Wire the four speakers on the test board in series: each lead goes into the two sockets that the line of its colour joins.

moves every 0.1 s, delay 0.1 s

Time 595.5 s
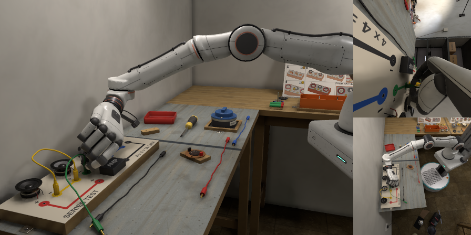C517 R436596452436564457551492414000t521554654i526581656m509564589r485561579l469560572e553519489

R508489505500501499500t501498500i500502500
R510483506501503496500t501495500i499506500m500499503r500499502l500499502
R510480505501506493500t502493500i499507500m500499508r501496504l500500504
R509477503501510490500t502493501m500497511r500497509l500498505
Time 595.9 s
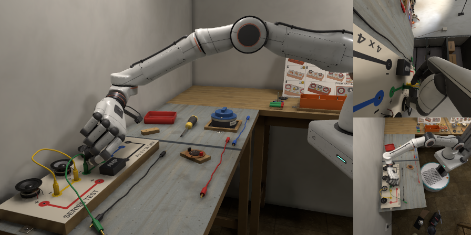C517 R439592453437566459548491413002t522550654i526584656m509564590r485560580l469560572e554512489

R508476502502511489500m500498510r500499506l501497508
R507476501502512489500m500500508r500500504l501498505
R506477500502513488500m500500503r500500503
R506479497502514488500m500501503r500500503l501500502
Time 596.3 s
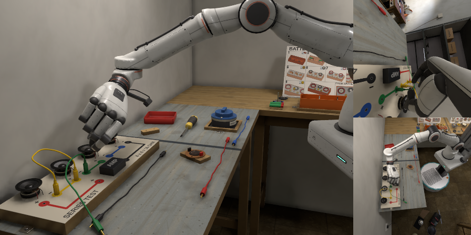C517 R442583455442576470531487406011t524544655i525590656m509561602r486558588l469556581e560498487

R505483493501514489500r500500503l500500502
R504489487501513489500r500500503l500500502
R504494482501513489500r500500503l501499502
R503499475500513489500m500500501
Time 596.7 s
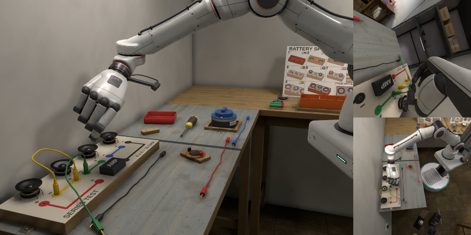C517 R444577453452586483508485401011t524543655i525590656m509562605r486557591l469557583e564489483

R502502472500514489500
R502504470500514490500r500500501
R503504469500514491500
R503504469500515491500
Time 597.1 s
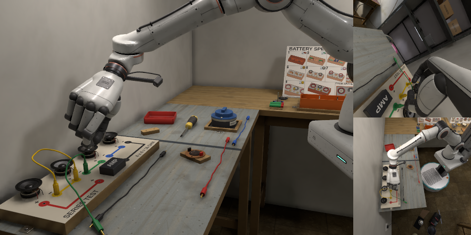C517 R446578442465593492485486402011t524543655i525590656m509562605r486557593l470556584e565486476

R502503469499515492500
R502505469499515492500
R503507470498516493500
R503509472498516494500
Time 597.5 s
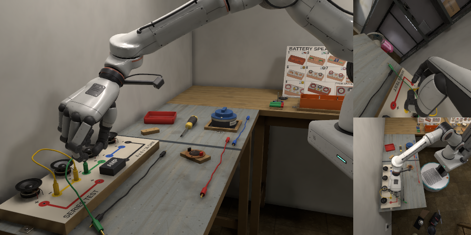C517 R447581428478598498461489409011t524543655i525590656m509562605r486557594l470556584e566484468

R503511474498515494500
R502514476497516495500
R502518480497516495500
R502520483497515496500
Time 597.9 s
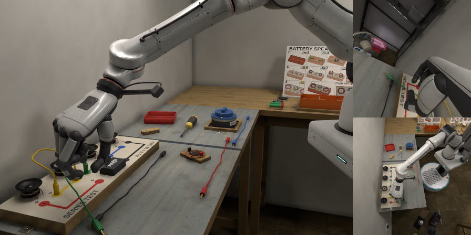C517 R449586416488599498439491421011t524543655i525590656m509562605r486557594l470556584e567485461

R502519485498514497500
R502514490498510498500
R502510493498507498500
R501505497
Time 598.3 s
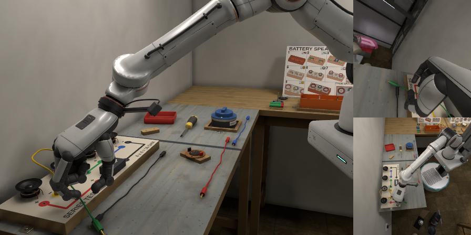C517 R450595409494600496424493436011t524543655i525590656m509562605r486557594l470556584e566487457

hold
R501498501500500501500
hold
hold
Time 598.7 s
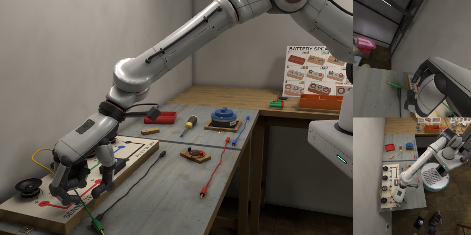C517 R450596408495600496421493439011t524543655i525590656m509562605r486557594l470556584e566487456

hold
hold
R500499502
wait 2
R501498501
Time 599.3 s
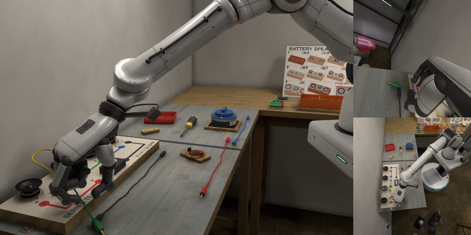C517 R450596408494600496421493438011t524543655i525590656m509562605r486557594l470556584e566487456

hold
hold
R505503495
R508508488
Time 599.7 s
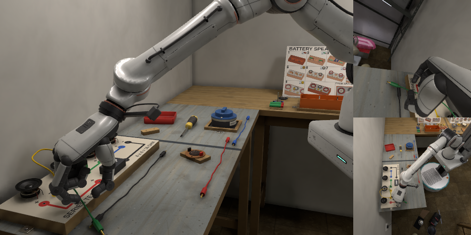C517 R450596408494600496421493439011t524543655i525590656m509562605r486557594l470556584e566487456

R511512484
R511513483500499500500
R509513487
R506512492
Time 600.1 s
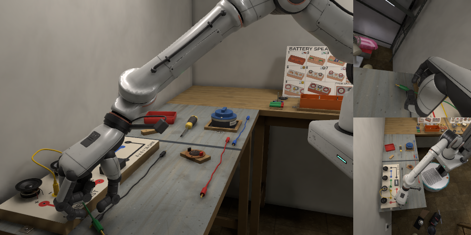C517 R454602401495600496422493438011t524543655i525590656m509562605r486557594l470556584e566488453

R503512497
R502511500
R501506502
hold
